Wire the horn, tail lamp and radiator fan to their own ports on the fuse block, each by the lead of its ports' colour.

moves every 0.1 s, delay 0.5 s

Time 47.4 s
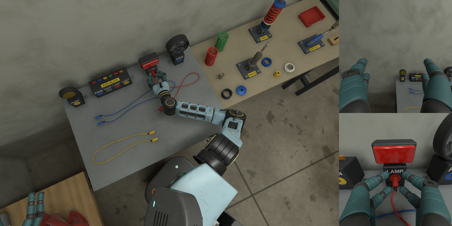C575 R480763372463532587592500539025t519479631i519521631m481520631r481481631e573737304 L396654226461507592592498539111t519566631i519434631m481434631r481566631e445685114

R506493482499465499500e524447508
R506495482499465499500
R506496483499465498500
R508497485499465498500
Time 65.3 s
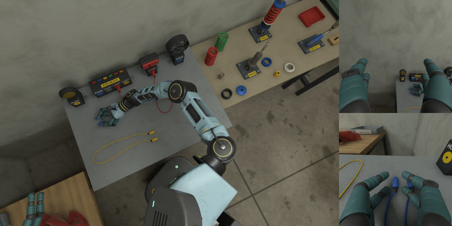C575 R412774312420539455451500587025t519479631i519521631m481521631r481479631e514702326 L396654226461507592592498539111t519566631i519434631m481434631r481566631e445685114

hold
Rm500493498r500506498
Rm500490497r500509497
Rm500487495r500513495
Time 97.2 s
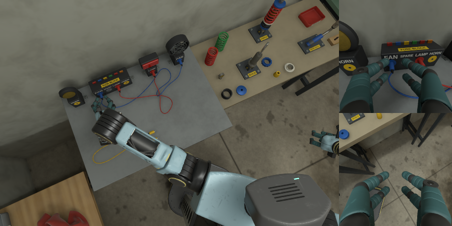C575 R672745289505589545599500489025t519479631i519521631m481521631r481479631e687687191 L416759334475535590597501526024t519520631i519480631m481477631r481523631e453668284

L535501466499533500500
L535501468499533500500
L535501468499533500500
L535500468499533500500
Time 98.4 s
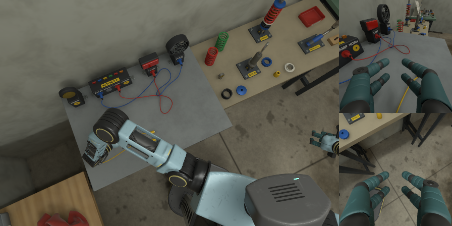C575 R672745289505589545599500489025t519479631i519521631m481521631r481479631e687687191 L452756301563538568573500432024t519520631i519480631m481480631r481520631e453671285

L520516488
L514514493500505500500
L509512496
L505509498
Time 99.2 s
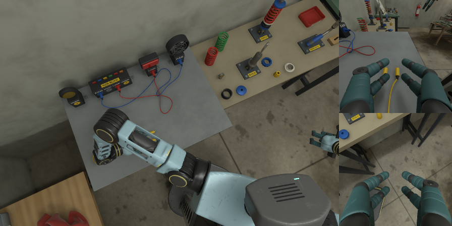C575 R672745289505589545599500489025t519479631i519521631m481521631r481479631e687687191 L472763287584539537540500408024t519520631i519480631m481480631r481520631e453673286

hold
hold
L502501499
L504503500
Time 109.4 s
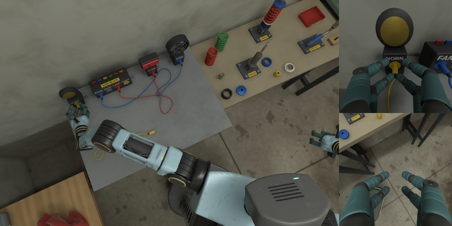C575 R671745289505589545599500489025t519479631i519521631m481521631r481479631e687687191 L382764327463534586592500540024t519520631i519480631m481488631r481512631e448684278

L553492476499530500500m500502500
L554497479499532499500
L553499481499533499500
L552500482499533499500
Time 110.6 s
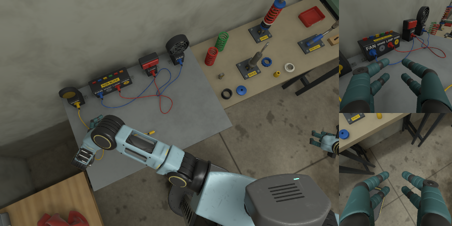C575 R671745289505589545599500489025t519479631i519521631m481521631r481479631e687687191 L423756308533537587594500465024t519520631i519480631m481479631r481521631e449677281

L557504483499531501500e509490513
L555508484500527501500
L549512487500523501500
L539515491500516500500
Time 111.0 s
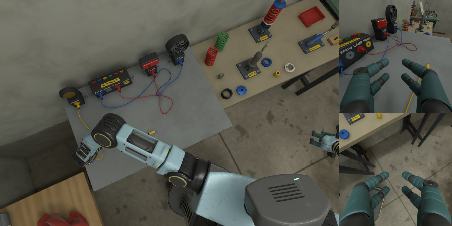C575 R671745289505589545599500489025t519479631i519521631m481521631r481479631e687687191 L440757303561538570575500434024t519520631i519480631m481479631r481521631e450676282

L528516494500511500500
L519515497
L512513498
L507510499
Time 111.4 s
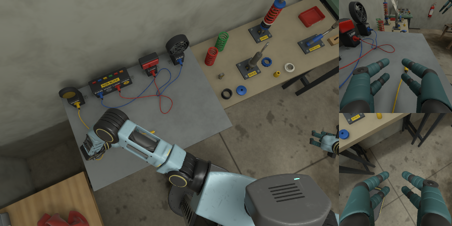C575 R672745289505589545599500489025t519479631i519521631m481521631r481479631e687687191 L458758298579539547551500414024t519520631i519480631m481479631r481521631e453673286

L504507499500501500500
L502504500
L501503499
hold
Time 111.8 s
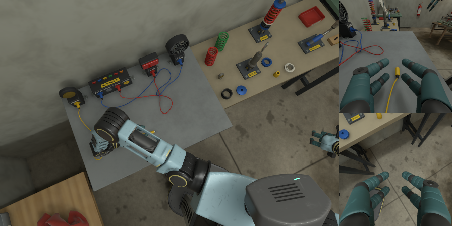C575 R672745289505589545599500489025t519479631i519521631m481521631r481479631e687687191 L468763296584539538541500409024t519520631i519480631m481479631r481521631e453673286

hold
hold
hold
L502501500
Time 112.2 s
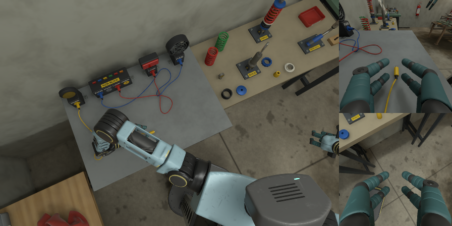C575 R672745289505589545599500489025t519479631i519521631m481521631r481479631e687687191 L469766296585539537540500408024t519520631i519480631m481479631r481521631e452675286

L504503500
L508508501
L511512501
L510515501
L507515501
L503513500
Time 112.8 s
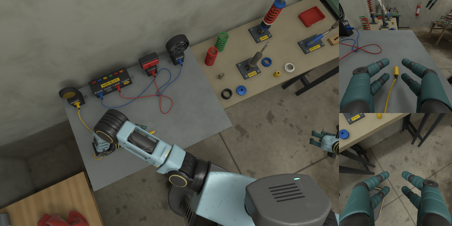C575 R672745289505589545599500489025t519479631i519521631m481521631r481479631e687687191 L469766296584539537540500408024t519520631i519480631m481479631r481521631e452675286

L501509499
L501506499
hold
L500502499
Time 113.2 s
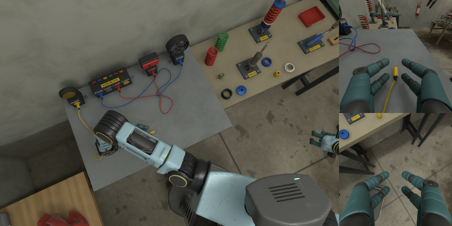C575 R672745289505589545599500489025t519479631i519521631m481521631r481479631e687687191 L472770297585539537540500408024t519520631i519480631m481479631r481521631e451677285

hold
hold
hold
Lm500508500r500492500
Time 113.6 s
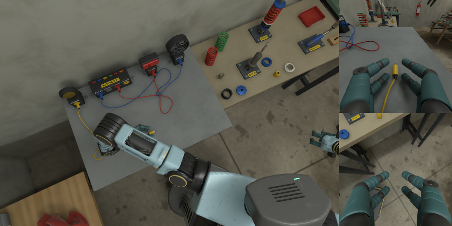C575 R672745289505589545599500489025t519479631i519521631m481521631r481479631e687687191 L473773297585539537540500408024t519520631i519480631m481479631r481521631e450680283

Lm500510500r500490500
Lm500511499r500490499
Lm500510499r500490499
hold
Lm500506499r500493499
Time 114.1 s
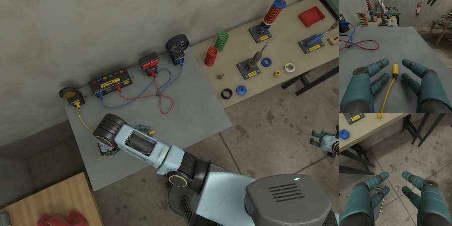C575 R672745289505589545599500489025t519479631i519521631m481521631r481479631e687687191 L473774297585539537540500408024t519520631i519480631m481479631r481521631e450680283

Lm500509497r500490497
Lm500512495r500487495
Lm500515493r500484493
Lm500516492r500484492
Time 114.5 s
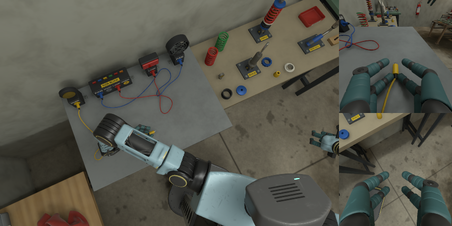C575 R672745289505589545599500489025t519479631i519521631m481521631r481479631e687687191 L473774297584539537540500408024t519520631i519480631m481489631r481511631e450680283

Lr500484492
hold
hold
L500496499
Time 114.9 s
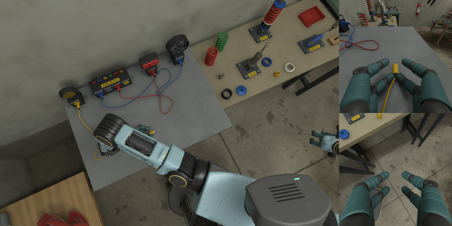C575 R672745289505589545599500489025t519479631i519521631m481521631r481479631e687687191 L473774297584539537540500408024t519520631i519480631m481490632r481509632e450680283

L500491499500499500500
L500481500500495500500
L498471503500490500500
L495466512501482499500
L490468521501476499500
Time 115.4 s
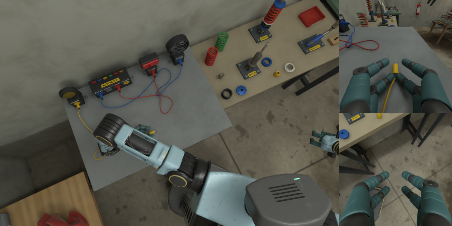C575 R672745289505589545599500489025t519479631i519521631m481521631r481479631e687687191 L473774297584539537540500408024t519520631i519480631m481491631r481509632e450680283

L487477528501471499500
L484487532501468499500
L484495533501467499500
L485500532501466499500
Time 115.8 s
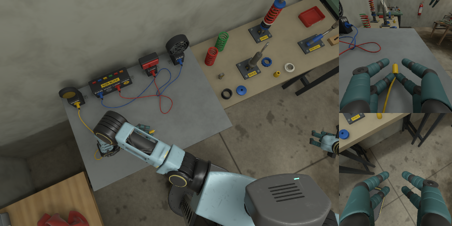C575 R671745289505589545599500489025t519479631i519521631m481521631r481479631e687687191 L473769297583539540544500410024t519520631i519480631m481491631r481509632e452676285

L486503532501466499500
L486503531502465500500
L486504531501465500500
L486503531501465500500
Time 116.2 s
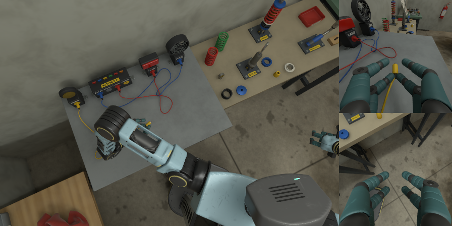C575 R672745289505589545599500489025t519479631i519521631m481521631r481479631e687687191 L469761306568538562568500426024t519520631i519480631m481491631r481509632e455669287

L487503532501466499500
L486504533501466500500
L486504535501466500500
L485504536501466500500
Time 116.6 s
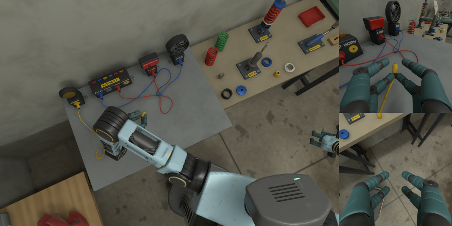C575 R672745289505589545599500489025t519479631i519521631m481521631r481479631e687687191 L463761317541537584590500456024t519520631i519480631m481491631r481509632e454667285

L485504537501468500500
L485504538500472499500
L487503535500478499500
L488502530500485499500
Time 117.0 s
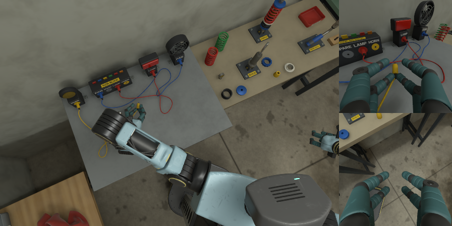C575 R672745289505589545599500489025t519479631i519521631m481521631r481479631e687687191 L458762328507536593600500493024t519520631i519480631m481491631r481509632e453667283

L491501523500491500500
L492500517
L494500512
L496499509
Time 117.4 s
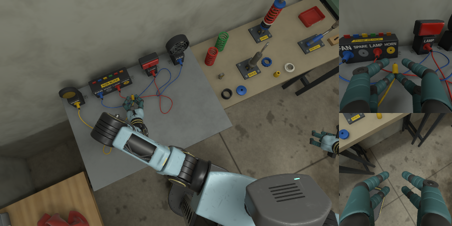C575 R672745289505589545599500489025t519479631i519521631m481521631r481479631e687687191 L452764340474535590596500528024t519520631i519480631m481491631r481509632e451670282

L497499506
L498499504
hold
hold
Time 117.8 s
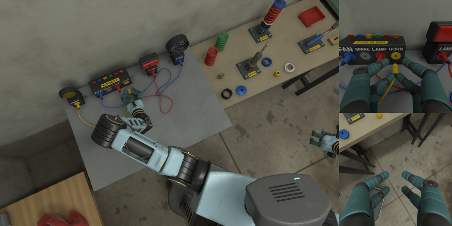C575 R672745289505589545599500489025t519479631i519521631m481521631r481479631e687687191 L448765349462535586591500541024t519520631i519480631m481491631r481509632e450674281

L500499500
hold
hold
L499499502
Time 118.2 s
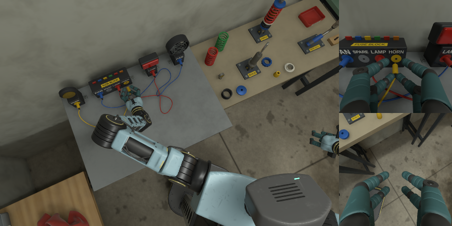C575 R672745289505589545599500489025t519479631i519521631m481521631r481479631e687687191 L447765351462535585591500541024t519520631i519480631m481491631r481509632e450675281

L499499505500501500500
L498499508500502500500
L498499508
L498499507
L498499505
L498499504
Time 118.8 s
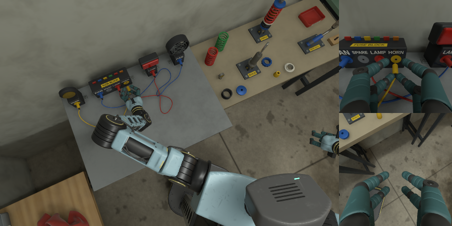C575 R672745289505589545599500489025t519479631i519521631m481521631r481479631e687687191 L447765352462535585591500541024t519520631i519480631m481491631r481509632e450675281

L498499504
L498500504
L497500505
L497500506
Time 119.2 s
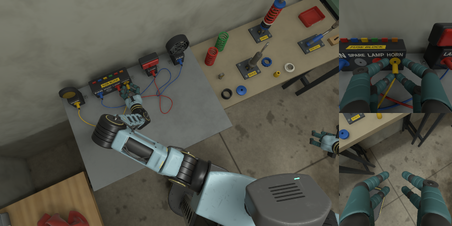C575 R672745289505589545599500489025t519479631i519521631m481521631r481479631e687687191 L446764355463535586592500539024t519520631i519480631m481491631r481509632e450675281

L496500507
L495500509m500504498r500496498
L494501511m500506498r500494497
L494501512m500508497r500492496
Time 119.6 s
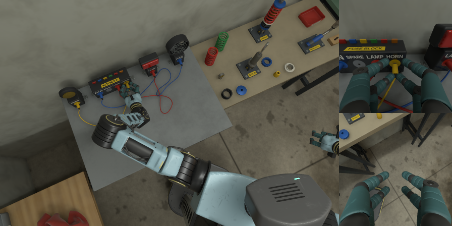C575 R672745289505589545599500489025t519479631i519521631m481521631r481479631e687687191 L446764356463535586592500539024t519520631i519480631m481491631r481509631e450675281

L495501510m500511496r500489494
L497500506m500513495r500486494
L499500502m500513496
L500500499
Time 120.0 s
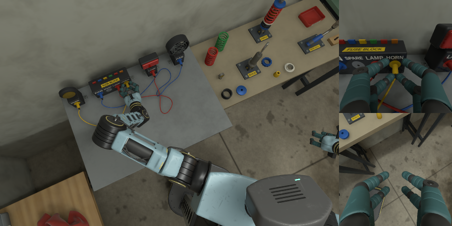C575 R672745289505589545599500489025t519479631i519521631m481521631r481479631e687687191 L445765357463536586592500539024t519520631i519480631m481491631r481509631e450676281

L501500498
L501500497
L502500497
L502500497
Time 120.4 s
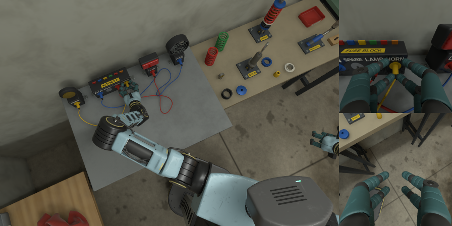C575 R672745288505589545599500489025t519479631i519521631m481521631r481479631e687687191 L444765358463536586592500539024t519520631i519480631m481491630r481510630e450677281

Lm500504498r500496499
Lm500506496r500494498
Lm500507496r500491497
Lm500509495r500488495
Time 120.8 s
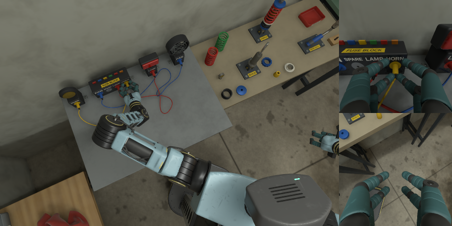C575 R672745289505589545599500489025t519479631i519521631m481521631r481479631e687687191 L445764358463535586592500539024t519520631i519480631m481491631r481509631e450676281

Lm500512494r500486494
Lm500515493r500484492
hold
L501498497t500508500i500492500m500479500r500523500
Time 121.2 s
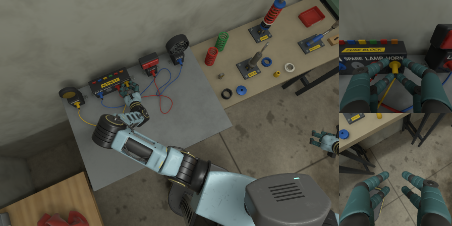C575 R672745289505589545599500489025t519479631i519521631m481521631r481479631e687687191 L445765358463535586592500539024t519520631i519480631m481490631r481509631e450676281

L501496497t500518500i500482500m500465498r500538498
L503492493m500461497r500542497
L505486488m500480499r500520499
L509478480497500499500m500497500r500503500
L513471472492500497500m500505501r500495501
L516466467486500494500m500505501r500495501
L517465464481500492500e535426490
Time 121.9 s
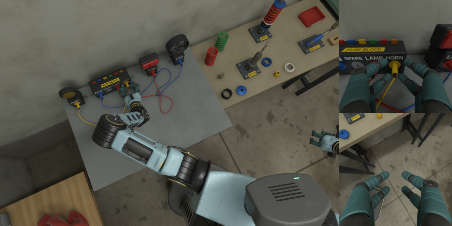C575 R672745289505589545599500489025t519479631i519521631m481521631r481479631e687687191 L445764357463535586592500539037t519527631i519474631m481477632r481522631e450676281

L516468465480499491500
L514474468482499492500
L511481474486499494500
L507487482491500496500e516475484
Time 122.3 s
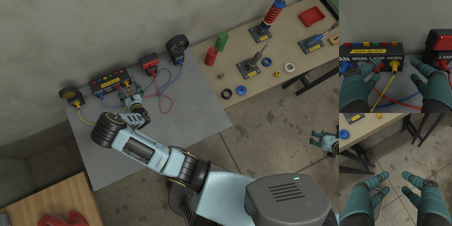C575 R671745289505589545599500489025t519479631i519521631m481521631r481479631e687687191 L448759352464538585592500539059t519538631i519462631m481459631r481541630e452667281

L503492489e507487488
Le501495492
hold
hold
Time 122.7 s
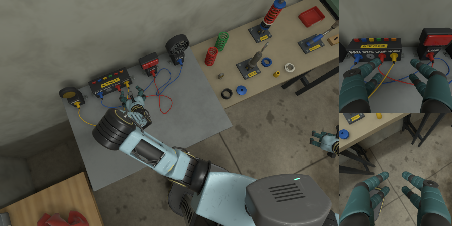C575 R672745289505589545599500489025t519479631i519521631m481521631r481479631e687687191 L453749341468557576592500539060t519538631i519462631m481462631r481538631e463645277

hold
hold
hold
L500500499
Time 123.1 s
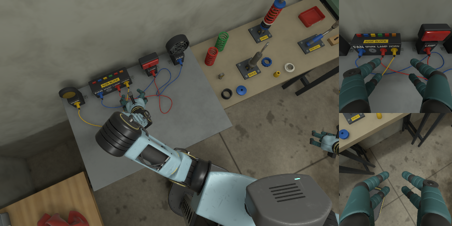C575 R672745289505589545599500489025t519479631i519521631m481521631r481479631e687687191 L455746336470564571592500539060t519538631i519462631m481462631r481538631e467639273

hold
hold
hold
hold
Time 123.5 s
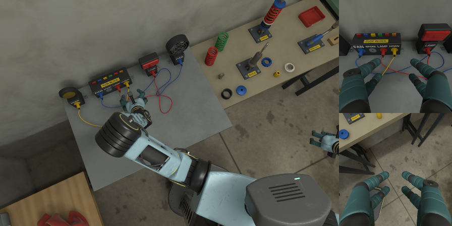C575 R672745289505589545599500489025t519479631i519521631m481521631r481479631e687687191 L455746336470564571592500539060t519538631i519462631m481462631r481538631e467638273

hold
hold
hold
hold
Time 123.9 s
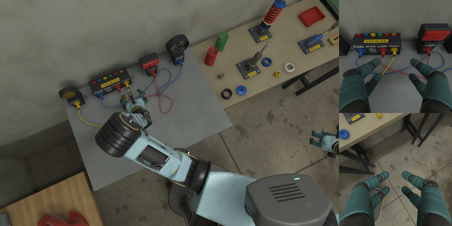C575 R672745289505589545599500489025t519479631i519521631m481521631r481479631e687687191 L455746336470564571592500539060t519538631i519462631m481462631r481538631e467639273

done
